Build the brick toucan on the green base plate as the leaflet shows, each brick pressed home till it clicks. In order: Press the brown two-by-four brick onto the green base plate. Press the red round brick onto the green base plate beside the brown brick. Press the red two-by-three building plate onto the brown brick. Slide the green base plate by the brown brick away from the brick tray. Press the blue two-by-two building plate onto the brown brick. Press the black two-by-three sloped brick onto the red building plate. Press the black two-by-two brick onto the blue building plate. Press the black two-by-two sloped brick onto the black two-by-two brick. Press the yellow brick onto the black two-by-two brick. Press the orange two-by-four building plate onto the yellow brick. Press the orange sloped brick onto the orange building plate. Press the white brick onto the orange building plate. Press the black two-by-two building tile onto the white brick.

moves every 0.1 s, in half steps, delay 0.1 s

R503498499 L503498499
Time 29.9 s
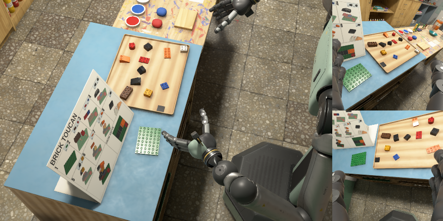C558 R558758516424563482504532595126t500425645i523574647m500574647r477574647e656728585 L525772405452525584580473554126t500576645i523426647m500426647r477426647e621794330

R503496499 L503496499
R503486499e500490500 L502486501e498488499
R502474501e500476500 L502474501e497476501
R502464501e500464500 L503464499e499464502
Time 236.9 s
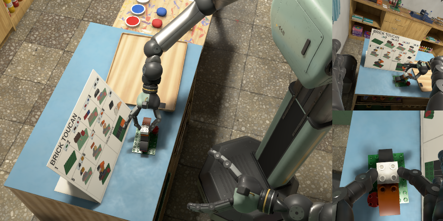C558 R489821430488575435401495513025t500478644i523578645m500521646r477578645e548747530 L534725337412525540534473590126t500576645i523426647m500426647r477426647e655747332

hold
hold
R501496503t500524490m500464481
Rt500528487m500459476
R501496503i500499500m500458475
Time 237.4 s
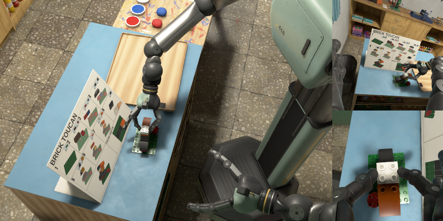C558 R489821430488575435401495513025t500478644i523578645m500521646r477578645e548747530 L534725337412525540534473590126t500576645i523426647m500426647r477426647e655747332

R504496501
R504500501t500528487
R504504501
R502508501
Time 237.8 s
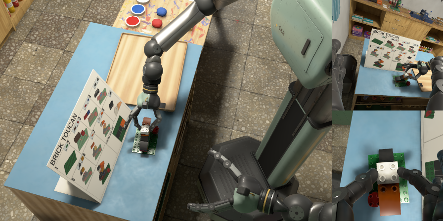C558 R489821430488575435401495513024t500478644i523577645m500521646r477578645e548747530 L534725337412525540534473590126t500576645i523426647m500426647r477426647e655747332

R501512503
R501514503
R501518503
R501518503
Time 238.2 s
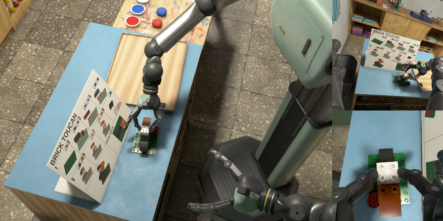C558 R489822430488575435401495513024t500478644i523577645m500521646r477578645e548747529 L534725337412525540534473590126t500576645i523426647m500426647r477426647e655747332

R501512503
R501506503
R501498503
R501498503
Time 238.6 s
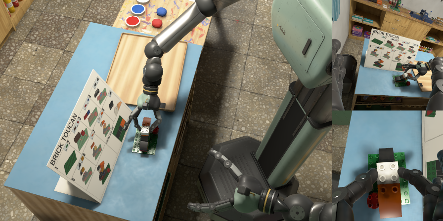C558 R489823430488575435401495513024t500479644i523577645m500521646r477578645e548747529 L534725337412525540534473590126t500576645i523426647m500426647r477426647e655747332

hold
hold
hold
R502504501
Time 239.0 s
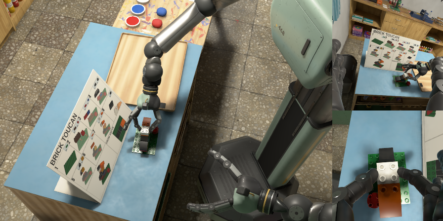C558 R489823430488575435401495513024t500478644i523577645m500521646r477578645e548747529 L534725337412525540534473590126t500576645i523426647m500426647r477426647e655747332

R501510498
R502520494
R501528492
R502528494
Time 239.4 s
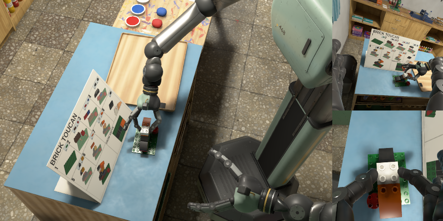C558 R489823430488575435401495513024t500479644i523577645m500521646r477578645e548748528 L534725337412525540534473590126t500576645i523426647m500426647r477426647e655747332

hold
R504514501
R504502506
R504500506
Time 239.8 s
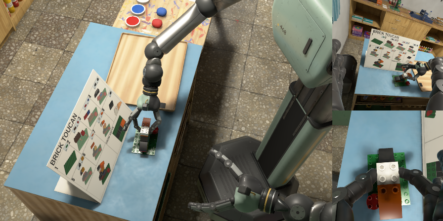C558 R489823430488575435401495513024t500479644i523577645m500521645r477578645e548748528 L534725337412525540534473590126t500576645i523426647m500426647r477426647e655747332

hold
hold
hold
hold
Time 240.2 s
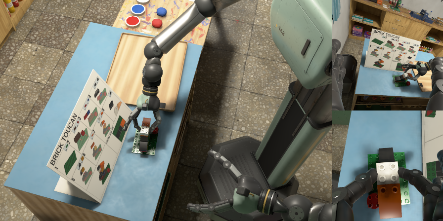C558 R489823430488575435401495513024t500478644i523577645m500520645r477578645e548748529 L534725337412525540534473590126t500576645i523426647m500426647r477426647e655747332

hold
R501498503t500522491m500467485
R501496503t500508498m500488497
Rt500499500m500499500
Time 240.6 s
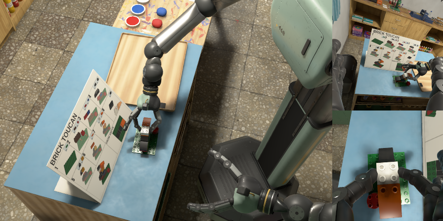C558 R489823430488575435401495513025t500478644i523577645m500521646r477578645e548748529 L534725337412525540534473590126t500576645i523426647m500426647r477426647e655747332

R502496501m500500499
Rt500500499m500500499
R502494501t500500499m500500499
R502490501t500498500m500502500
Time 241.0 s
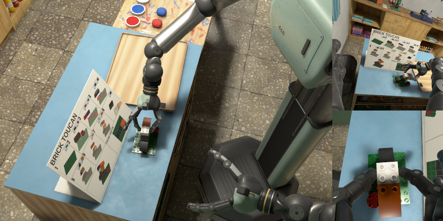C558 R490823430488575435401495513029t500476644i523577645m500523646r477578645e548748529 L534725337412525540534473590126t500576645i523426647m500426647r477426647e655747332

R501486503t500493500i500508496m500506500r500508496
R501474503t500490500i500516491m500508500r500514492
R502460501t500493501i500517491m500506501r500517490
R502456501i500516490r500513491
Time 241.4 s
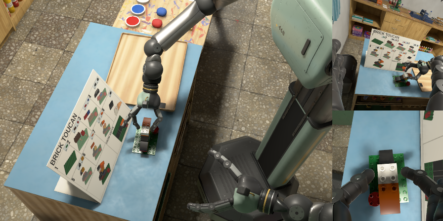C558 R489818430488575436401495513042t500469644i523587640m500529646r477587640e548747530 L534725337412525540534473590126t500576645i523426647m500426647r477426647e655747332

R501458503i500511492r500511492
R501472503i500507494r500507494
Rr500505495
Rr500502498
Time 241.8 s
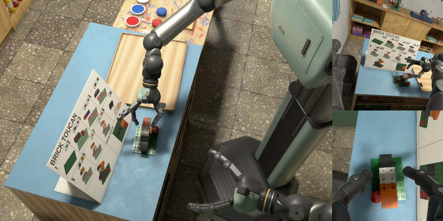C558 R490811430488575436401495513046t500467645i523600631m500531647r477601631e547745532 L534725337412525540534473590126t500576645i523426647m500426647r477426647e655747332

Ri500503497r500504496
Rr500504496
hold
Rt500498501m500502501
Rt500488503m500513502
Rt500476504m500528503r500503498
Rt500466501m500536500
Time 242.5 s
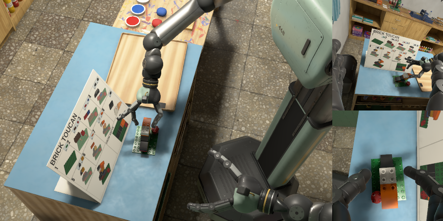C558 R490811430488575435401495513052t500464646i523600631m500534648r477599633e547745532 L534725337412525540534473590126t500576645i523426647m500426647r477426647e655747332

Rt500469498m500531497r500504496
Rt500478496r500502498
Rt500487496
hold
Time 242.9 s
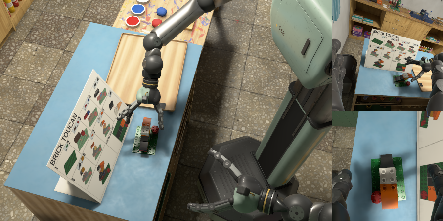C558 R490811430488575435401495513122t500431647i523600631m500571648r477602630e547745532 L534725337412525540534473590126t500576645i523426647m500426647r477426647e655747332

hold
R507506516t500501499i500502498m500497500
R511514532501500498500t500506500m500493500e507492522
R518522552505502498500t500509500m500490500
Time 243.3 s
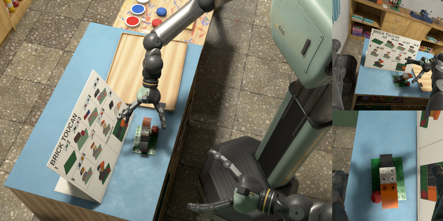C558 R490812431488575435401495513126t500426645i523600631m500573647r477602629e548745533 L534725337412525540534473590126t500576645i523426647m500426647r477426647e655747332

R525528568512502496500t500511500m500489500
R534536579521502495500t500509500m500489500
R533536581528502494500t500508500m500489500
R531534574533502491500t500506500m500489500
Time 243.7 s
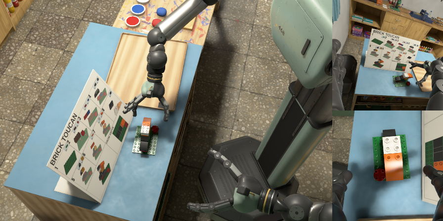C558 R495818445489581443401497514104t500437646i523600632m500560647r477602629e551742541 L534725337412525540534473590126t500576645i523426647m500426647r477426647e655747332

R526530566538502491500t500506499m500489499
R521524555540502492500t500506499m500489497
R520522548537502493500t500507499m500489492
R518520541537502493500t500508500m500489489
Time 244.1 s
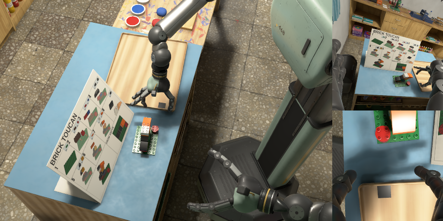C558 R500825458493593463401499515087t500443645i523600632m500548646r477602629e549740542 L534725337412525540534473590126t500576645i523426647m500426647r477426647e655747332

R518520537537500493500t500509499m500489487
R514518531533500493500t500510496m500490491
R510516525528502494500t500510493m500496495
R508516518519500496500t500509490m500497498
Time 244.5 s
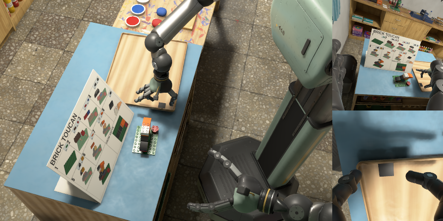C558 R504830469498600491401500515060t500453644i523600632m500531632r477602629e544741535 L534725337412525540534473590126t500576645i523426647m500426647r477426647e655747332

R508518514t500509487
R505512508503500499500t500509490m500499500
Rt500506498m500496499
Rt500505503i500500499m500486495r500496504
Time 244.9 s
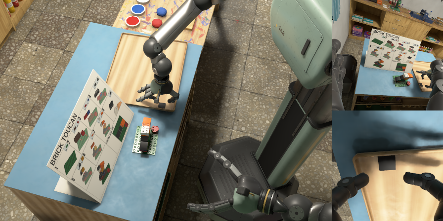C558 R505834472500600500401500516045t500466631i523600632m500529630r477602629e543742532 L534725337412525540534473590126t500576645i523426647m500426647r477426647e655747332

Rt500496502i500503497m500501500r500501500
Rt500500497m500504501
Rt500498498m500504502
Rt500502497m500503501
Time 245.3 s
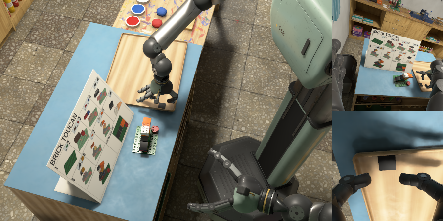C558 R505834472501600500401501516040t500467632i523598633m500525629r477602630e543742531 L534725337412525540534473590126t500576645i523426647m500426647r477426647e655747332

Rt500502499
hold
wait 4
R501510503499504502500
R501520503499506502500
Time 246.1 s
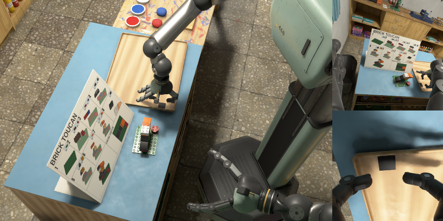C558 R505834472500600500401500516040t500470629i523599632m500528630r477602630e543742531 L534725337412525540534473590126t500576645i523426647m500426647r477426647e655747332

R503530503500510500500
R503536503500510500500
R503536503500508500500
R501528503
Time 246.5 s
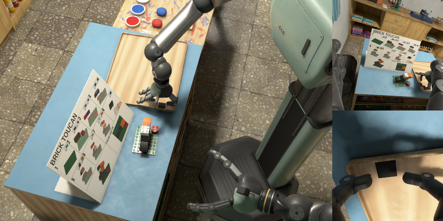C558 R505841472500600500403500523040t500470629i523599632m500528630r477602630e545744530 L534725337412525540534473590126t500576645i523426647m500426647r477426647e655747332

R502518501
R502512501i500505496
R503508499500500500500i500504496
Ri500502498
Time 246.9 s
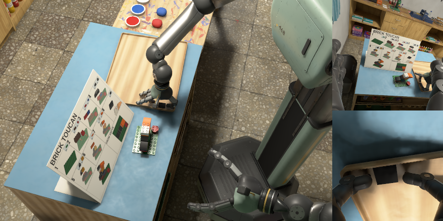C558 R505845473499600500403499524040t500470629i523603628m500528630r477602630e546745530 L534725337412525540534473590126t500576645i523426647m500426647r477426647e655747332

Ri500499500
Ri500498502
Rt500502500m500498500r500501499
Rt500505500m500495500
Rt500505500
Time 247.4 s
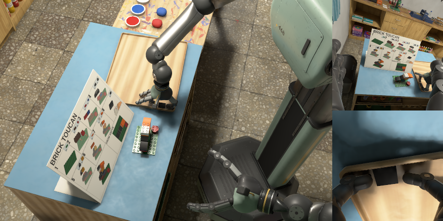C558 R505845472500600500403500525039t500471629i523605627m500528630r477602630e546746529 L534725337412525540534473590126t500576645i523426647m500426647r477426647e655747332

Rm500495500
Rt500503500m500495500
Rm500495500
Rt500503500m500495500
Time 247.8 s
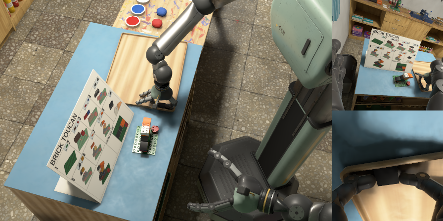C558 R505845472499600500403499525029t500475629i523605627m500522630r477601631e546746529 L534725337412525540534473590126t500576645i523426647m500426647r477426647e655747332

Rt500499499i500497503m500499499
Rt500501498i500495505m500496498r500499501
Ri500494505r500495504
Rt500503499i500492507m500495499r500493505
R502498501t500504499i500493506r500493505
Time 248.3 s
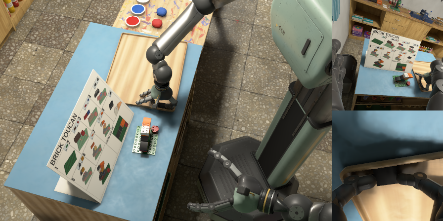C558 R505845472499600500403499525026t500475628i523604628m500519630r477600632e546746529 L534725337412525540534473590126t500576645i523426647m500426647r477426647e655747332

R503496499r500494505
R503494499i500494505m500495498r500493504
R501494498t500504499i500494505r500493504
R502490501i500494505m500494498
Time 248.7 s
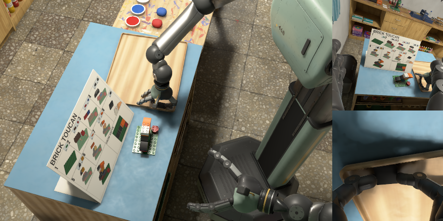C558 R505845472499600500403499525025t500476629i523600632m500519630r477593637e546745530 L534725337412525540534473590126t500576645i523426647m500426647r477426647e655747332

R503486499i500494505r500493504
R502480501i500494505
R502472501
R499464502t500503499m500495498r500497502e489486506
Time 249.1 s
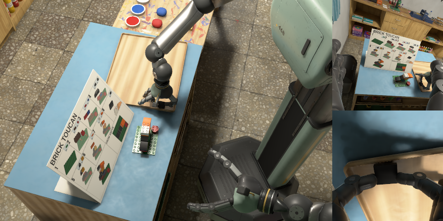C558 R505841472500600500403500524025t500476629i523593637m500519631r477585641e545745530 L534725337412525540534473590126t500576645i523426647m500426647r477426647e655747332

R499460502t500502499i500501499m500496498r500501500e487484506
R501472503i500503498r500504498
Rr500505497
Ri500501499r500504497
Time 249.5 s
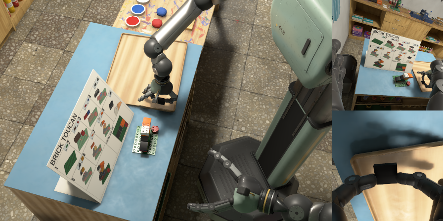C558 R505835472500600500403500524025t500476629i523592638m500519631r477585642e544742532 L534725337412525540534473590126t500576645i523426647m500426647r477426647e655747332

Ri500501499r500503498
R500498500498500499500
R502490501493500502500i500499500r500502499
R502480501485498505500
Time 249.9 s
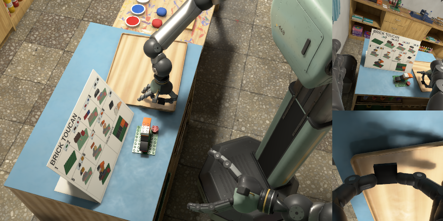C558 R505835472500600500403500524025t500476629i523594636m500519631r477590639e544742532 L534725337412525540534473590126t500576645i523426647m500426647r477426647e655747332

R498470493476498506500i500497502
R494464483470498506500
R487462467467496507500
R480462452465496508500
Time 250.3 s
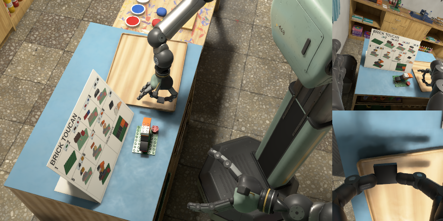C558 R504828469496598481403500522025t500476629i523592638m500519631r477591638e548740541 L534725337412525540534473590126t500576645i523426647m500426647r477426647e655747332

R474460434469496507500
R470458422477496504500
R465454412489494502500
R467458412503494499500m500497498r500501499
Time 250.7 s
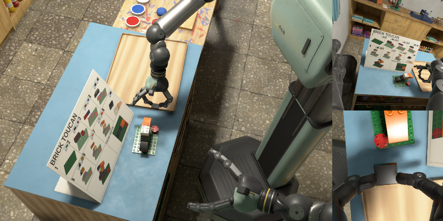C558 R498819454493592462402501519025t500476629i523591638m500519631r477591638e548740541 L534725337412525540534473590126t500576645i523426647m500426647r477426647e655747332

R469460415519494496500i500501499
R473466421530496494500e411472369
R475480430536496495500m500497499e411454363
R481498450536496495500e431450368
